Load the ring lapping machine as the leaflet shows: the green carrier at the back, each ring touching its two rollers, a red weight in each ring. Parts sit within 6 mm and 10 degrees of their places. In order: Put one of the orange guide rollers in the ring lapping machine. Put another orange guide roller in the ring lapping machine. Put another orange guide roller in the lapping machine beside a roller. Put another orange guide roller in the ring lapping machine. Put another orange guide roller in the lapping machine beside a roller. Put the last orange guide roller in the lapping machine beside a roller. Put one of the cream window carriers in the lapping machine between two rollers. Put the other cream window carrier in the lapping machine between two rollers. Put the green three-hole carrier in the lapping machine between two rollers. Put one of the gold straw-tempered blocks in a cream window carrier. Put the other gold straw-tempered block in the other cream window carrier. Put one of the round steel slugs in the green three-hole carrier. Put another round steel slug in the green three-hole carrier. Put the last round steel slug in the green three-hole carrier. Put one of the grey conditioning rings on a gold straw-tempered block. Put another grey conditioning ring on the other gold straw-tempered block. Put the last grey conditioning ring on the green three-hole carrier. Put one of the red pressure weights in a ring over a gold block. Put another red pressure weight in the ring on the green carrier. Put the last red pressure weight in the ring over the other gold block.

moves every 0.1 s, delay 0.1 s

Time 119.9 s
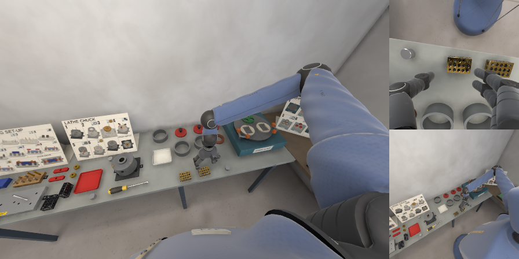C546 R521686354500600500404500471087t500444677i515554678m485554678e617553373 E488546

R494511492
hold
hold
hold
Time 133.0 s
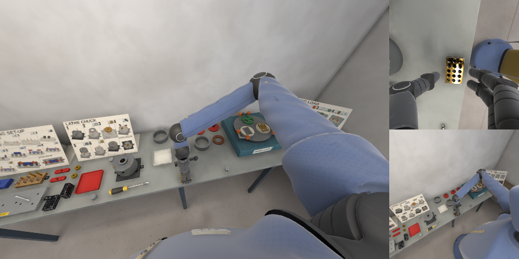C546 R488694343500600500526500403061t500457677i515542678m485541678e577566384 E488546

R500516499
R499512499e504508499
R499509499e503506499
Re502504499
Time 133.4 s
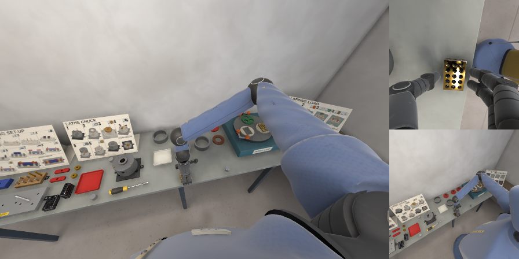C546 R488701343500600500526500403061t500457677i515542678m485541678e577571383 E488546

hold
hold
R500499499
hold
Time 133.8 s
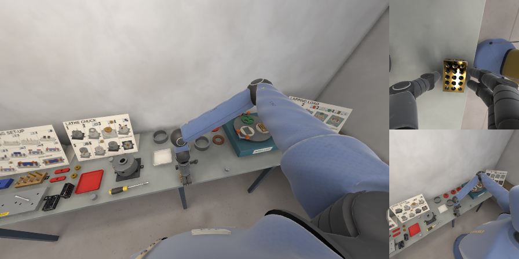C546 R488703343500600500526500403061t500457677i515542678m485541678e577572383 E488546

hold
R500499498
hold
hold
hold
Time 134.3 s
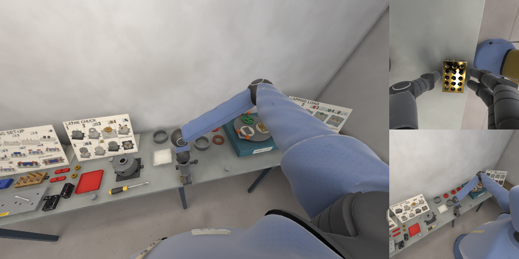C546 R489703343500600500526500403061t500457677i515542678m485541678e577572383 E488546

Rt500505500i500495500m500494500
hold
Rt500505500i500495500
Rt500505500i500495500m500494500
Rt500505500i500495500m500494500
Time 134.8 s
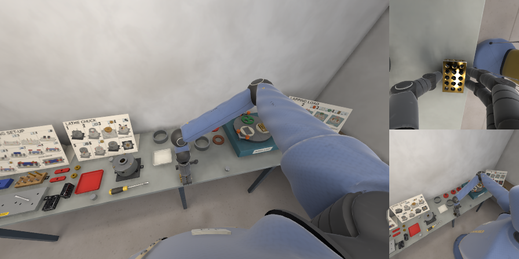C546 R489703343500600500526500403052t500462677i515537678m485536679e577572383 E488546

Rt500501500i500495500m500494500
Ri500499500m500499499
Rt500510498i500494499m500492498
Rt500520495i500488497m500486496
Rt500526491i500482495m500480494
R499499499
Rt500525492i500481495m500479494
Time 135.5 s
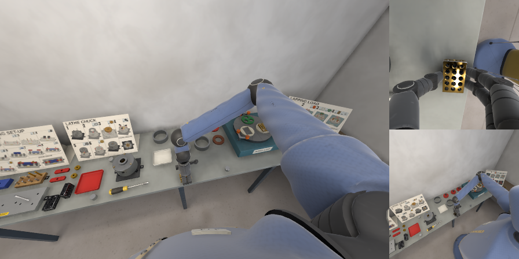C546 R489703343500600500526500403045t500466677i515533678m485533678e577572383 E488546

Rt500524492
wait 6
R501491500500502500500
R505483502500504500500
R515478509501507500500
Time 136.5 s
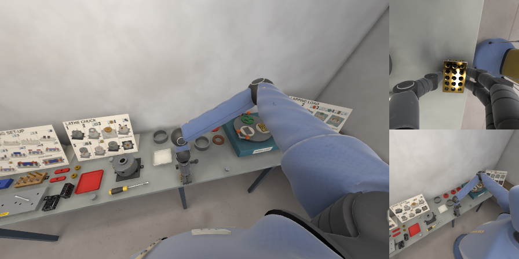C546 R489701343500600499524499403045t500466676i515533678m485533678e578572383 E488546

R525475517501511500500e536480496
R533472522500514500500e547476493
R537472524499515500500e553474490
R538473525500515500500e553476487
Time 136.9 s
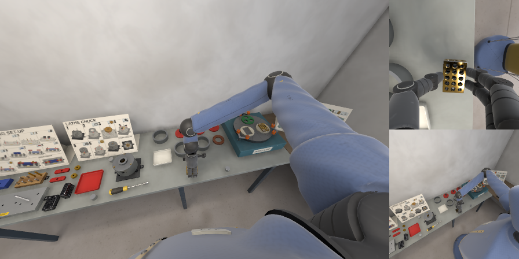C546 R501690351500600500506500400045t500466676i515533678m485533678e592563381 E488546

R539473526500516500500e552479483
R539474526500516500500
R539474526500515499500
R540475526500515499500e546482478
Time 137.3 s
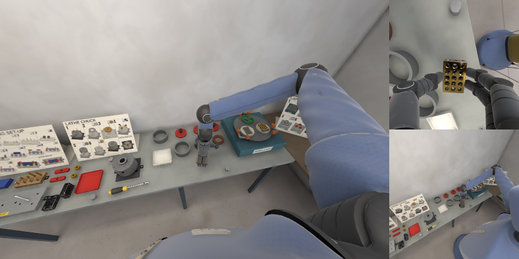C546 R519679363499600500482500402045t500466676i515533678m485533678e615553374 E488546

R539476527500516500500e544482477
R540477526500516500500e541485475
R540477527500516499500
R540477528500515499500
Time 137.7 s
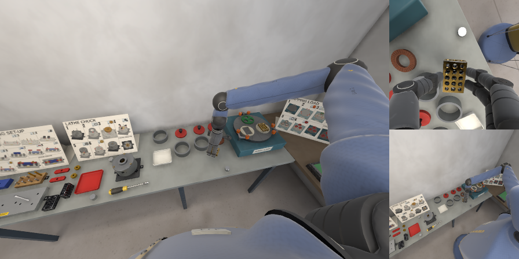C546 R537670375499600500459499409045t500466676i515533678m485533678e634546364 E488546

R540479527500515500500e532489475
R542480527501516500500
R542480527501516499500
R542482527500516499500
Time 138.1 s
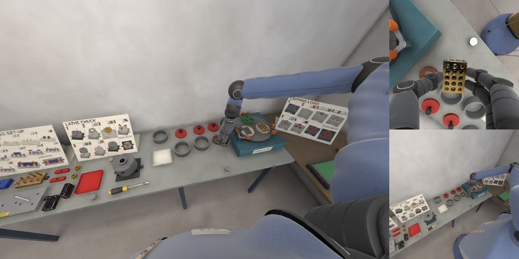C546 R555662388499600500438499421045t500466676i515533678m485533678e649541353 E488546

R541483528500516499500e521495480
R542485528500515499500e518488482
R542486528501515499500e513484485
R542489528501516499500e513492486
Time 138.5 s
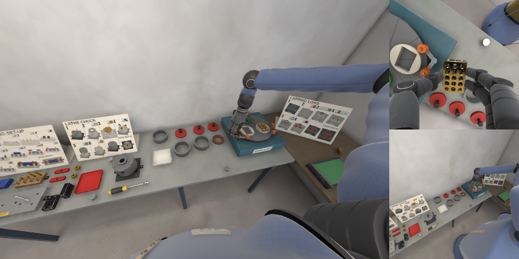C546 R574656401499600499421499438045t500466676i515533678m485533678e658538343 E488546

R543493528500516500500e511500488
R543499528500515500500e507503492
R542505528501515499500e506506494
R538515525501515499500e503510498
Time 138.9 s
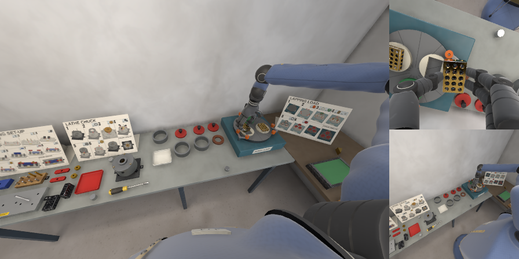C546 R593655414499600499409498459045t500466676i515533678m485533678e662536338 E488546

R531522521501514499500e499511502
R520524513501512499500e496512505
R511520506501508499500e497511504
R503509502501504500500
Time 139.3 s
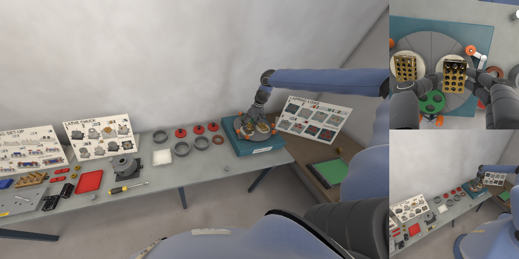C546 R605666422499600499403499478045t500466676i515533678m485533678e662540338 E488546

R500501499
hold
hold
hold
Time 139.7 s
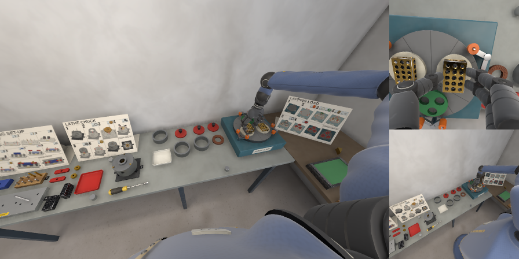C546 R606668422499600500402499480045t500466676i515533678m485533678e662541338 E488546

hold
R498505501
R497511502
R497512501
R498509499
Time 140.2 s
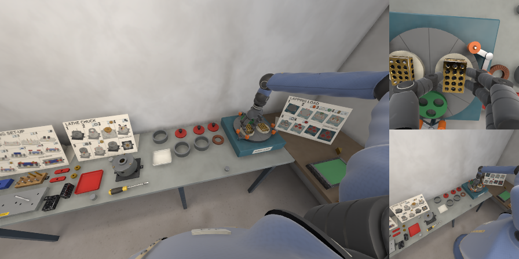C546 R606671423499600500402499479045t500466676i515533678m485533678e661543340 E488546

R499506498501501500500
R499504498
R499502498
hold
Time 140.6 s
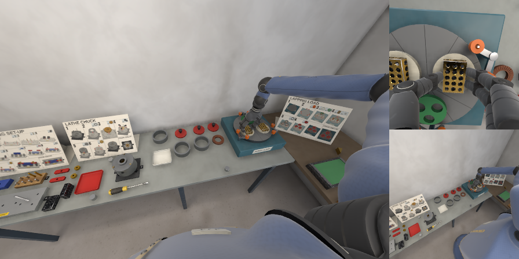C546 R606675423499600500402499480045t500466676i515533678m485533678e661545340 E488546

hold
Rt500512497i500490498m500489498
R499500499t500499500i500499500m500499500
Rt500498500i500501500m500501500
Rt500498500i500503500m500503500
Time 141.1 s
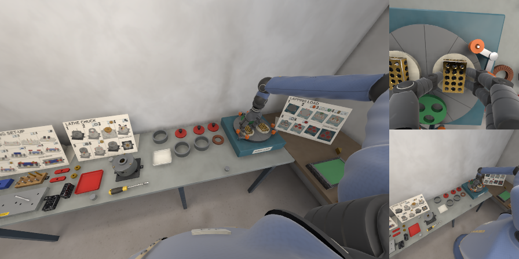C546 R606675424499600500402499480046t500465677i515533678m485533678e661545341 E488546

Rt500497500i500504500m500504500
R499498498t500495500i500507500m500507500
R499495498t500494500i500507500m500508500
R499490498t500496500i500505500m500505500
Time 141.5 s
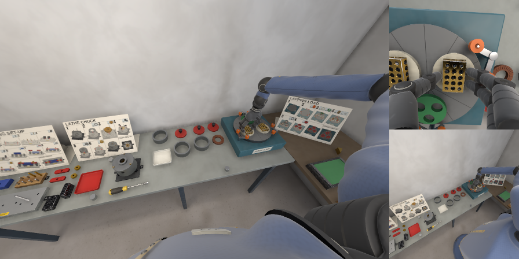C546 R606675424499600500402499480056t500460676i515538678m485538678e661545341 E488546

R499487498t500499500i500501500m500501500
R500487498
R500491498
hold
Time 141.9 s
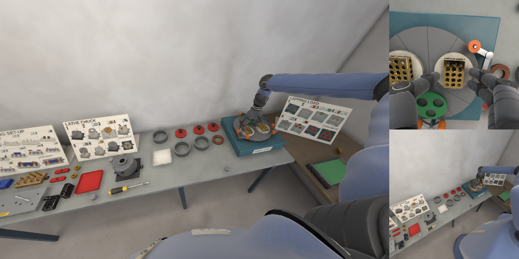C546 R606671423499600501402499480060t500458676i515541678m485541678e662543339 E488546

hold
hold
R497486496t500508500i500492500m500491500e498495501
R493475490t500502500i500498500m500498500e502489497
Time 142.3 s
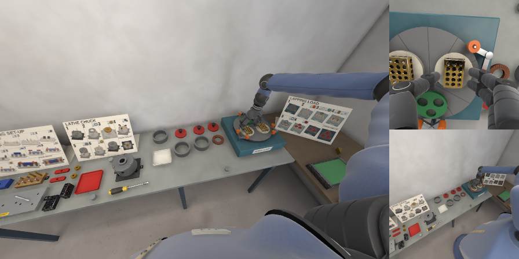C546 R606670423499600500402499480060t500458676i515541678m485541678e662543339 E488546

R486474479500499499500t500510498i500493499m500492498e506492493
R479482468t500505500i500495500m500495500e507497492
R474494460e507502492
R471503457t500503501i500496501m500497501e504505495
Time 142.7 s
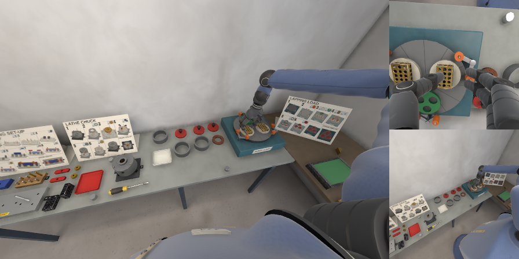C546 R599661413500600501402500480044t500467676i515533678m485533678e665540336 E488546

R470511455t500504499i500497499m500497499e503507497
R470515456t500514496i500490497m500490497e500509500
R470517457t500503499i500497499m500497499e500508501
R471520456t500506498i500494499m500494499e498510503
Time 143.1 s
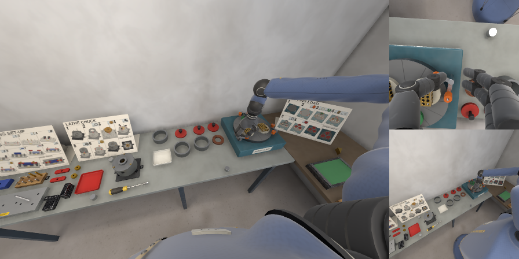C546 R586667394501600501402501480029t500475674i515527676m485526676e666541334 E488546

R472520457t500493503i500504502m500504502e496510505
R472522458
R472525459t500494502
R473526459
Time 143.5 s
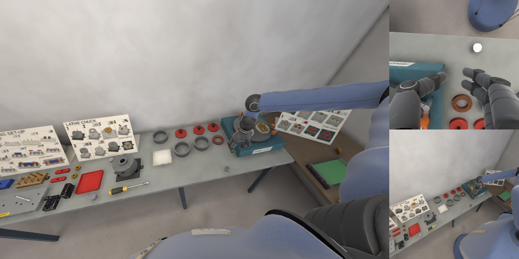C546 R574678376501600500402501480035t500471677i515528678m485528678e664546338 E488546

R475526461
R477526464
R481523472e489513511
R487517481e492510507
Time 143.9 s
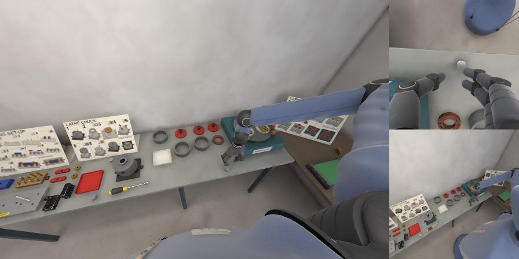C546 R563690360501600500402501480037t500469676i515529678m485529678e658554344 E488546

R494508490
hold
R499499499500499500500
hold
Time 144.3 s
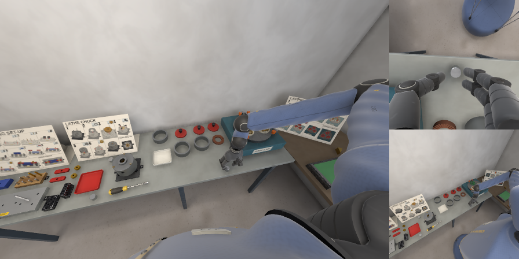C546 R561693356500600500402500479037t500469676i515529678m485529678e655556347 E488546

R499500500
R498506501
R497513501
R497516500
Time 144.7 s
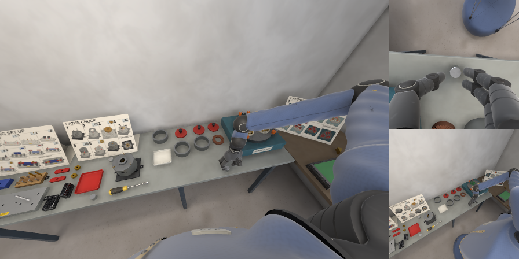C546 R561695357501600500402501479037t500469676i515529678m485529678e654557347 E488546

R498515499
R499511499500500501500
R499508498
R499503499
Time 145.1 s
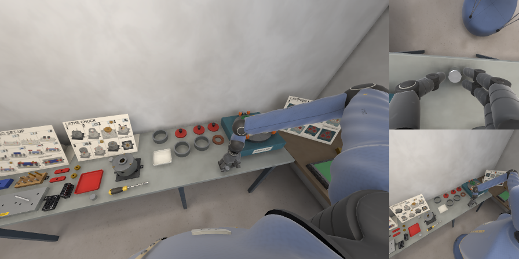C546 R560702357500600499402500479037t500469676i515529678m485529678e653561348 E488546

R499500499
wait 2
Rt500505500i500495500m500495500
hold
Ri500495500m500495500
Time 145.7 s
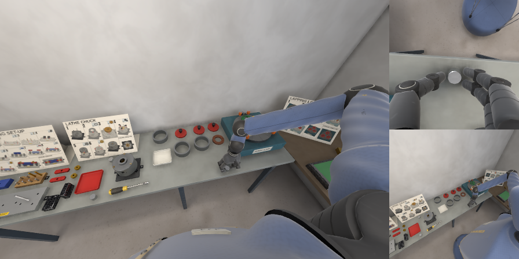C546 R560702357500600500402500479036t500470676i515529678m485528678e653562348 E488546

Rt500505500i500495500m500495500
Rt500505500i500495500m500495500
Rt500499500i500495500m500495500
Rt500501500i500499500m500499500
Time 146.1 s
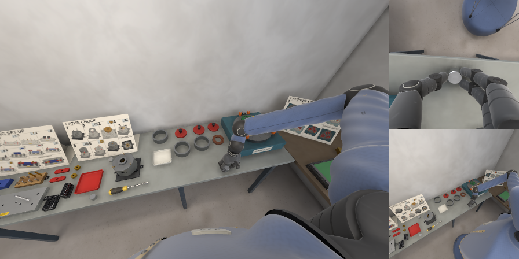C546 R560702357500600500402500479024t500476677i515523678m485522678e653562348 E488546

Rt500508497i500495498m500494498
Rt500517494i500491496m500490496
Rt500521492i500486495m500486495
hold
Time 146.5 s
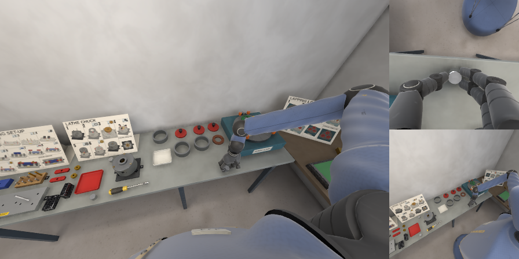C546 R560702357500600500402500479021t500477676i515521678m485521678e653562348 E488546

Ri500486495m500485495
hold
hold
R500490499500499500500
R501480501500496500500e504486497
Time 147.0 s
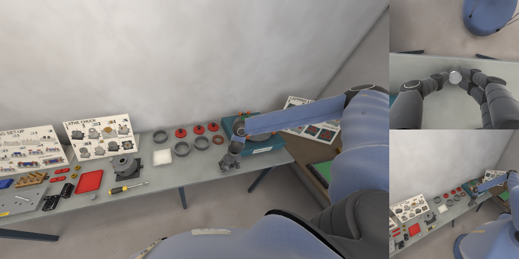C546 R560702357500600500402500478020t500478676i515521678m485521678e653562348 E488546

R503469508500492499500e507481496
R507463515500488499500e510479492
R513461524500485500500e514476487
R517462533500483500500
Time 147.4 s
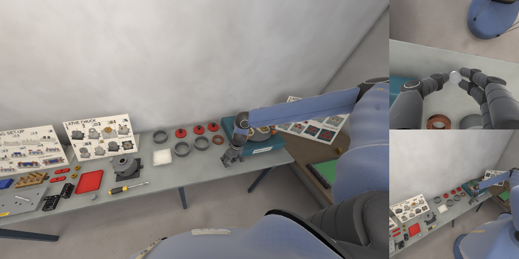C546 R563689362500600500406500465020t500478676i515521678m485521678e656554346 E488546

R519465538500482499500
R520468541500482499500
R521472542500482499500
R521474543500482499500e502486497
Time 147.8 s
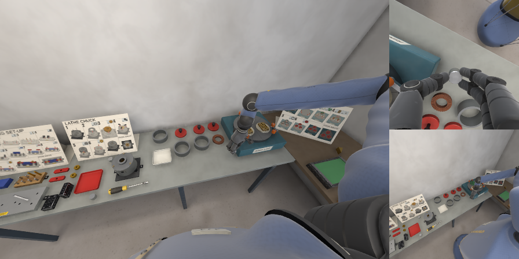C546 R572673380499600500420499440020t500478676i515521678m485521678e661544341 E488546

R521476544500483499500e501486499
R522478545501483499500e500489500
R523480544501482499500e496492503
R522481545501482499500e495491505
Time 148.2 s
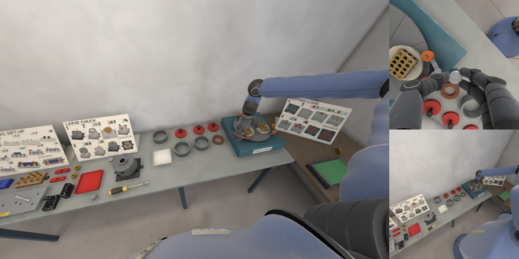C546 R582666400500600499439499421020t500478676i515521678m485520678e662540340 E488546

R522483545501483499500e493493507
R523484546501483499500e491492509
R523486546501482499500e488494512
R523488547501482499500e484493515
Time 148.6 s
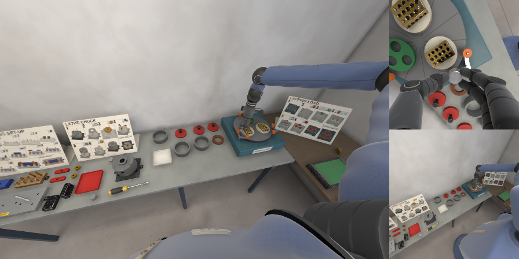C546 R593659420500600499462499407020t500478676i515521678m485520678e658536343 E488546

R523491547501483499500
R523493547501483499500
R523497547501482499500
R523502546501482499500
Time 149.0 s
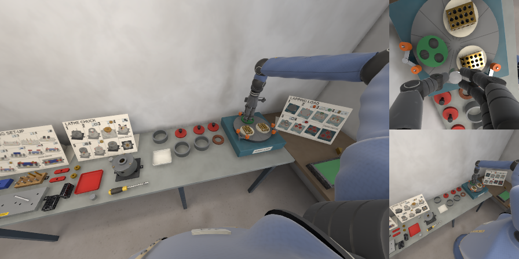C546 R603656442500600499489499401020t500478676i515521678m485520678e651532350 E488546

R522510543501483499500e468506526
R520516539501484499500e466509526
R514519528502487499500
R507518515502491499500
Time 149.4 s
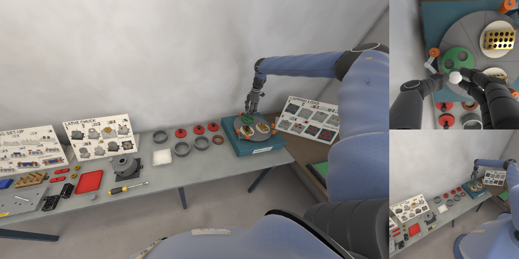C546 R613662461500600499514499401020t500478676i515521678m485520678e637534360 E488546

R503510505
R500502500501499500500
hold
R499498497501500499500
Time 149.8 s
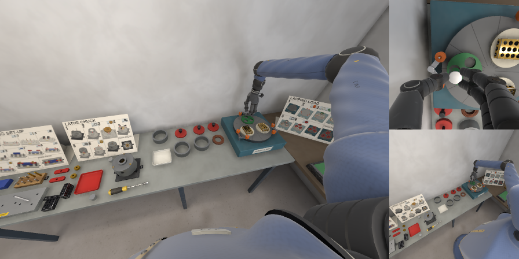C546 R615666463500600499520500402020t500478676i515521678m485520678e633537363 E488546

R499498498
hold
R499500499
R499507499
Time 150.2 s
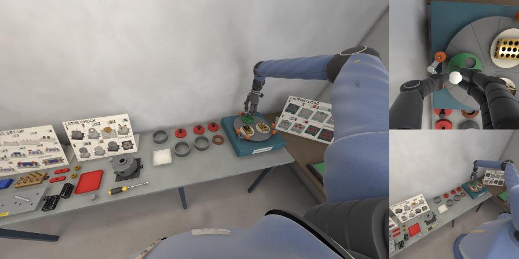C546 R615666463501600500520500402020t500478676i515521678m485520678e634537363 E488546

R499514500499500500500
R499514500
R499511499499500501500e491519506
R499508498e494518505
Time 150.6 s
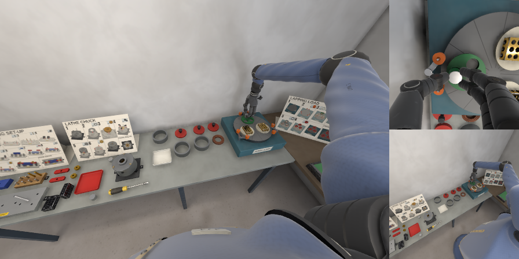C546 R615673464500600499520499402020t500478676i515521678m485520678e632540364 E488546

R499506498e495516504
R499503498
hold
hold
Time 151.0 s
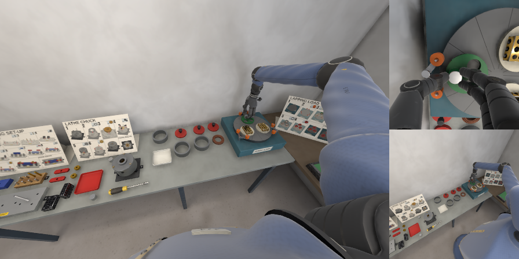C546 R615675464500600498520498402020t500478676i515521677m485520678e632545365 E488546

R499500499t500514495i500490497m500489497
R499499499t500505498i500496499m500496499
Rt500499500i500501500m500501500
R499499498t500498500i500502500m500502500
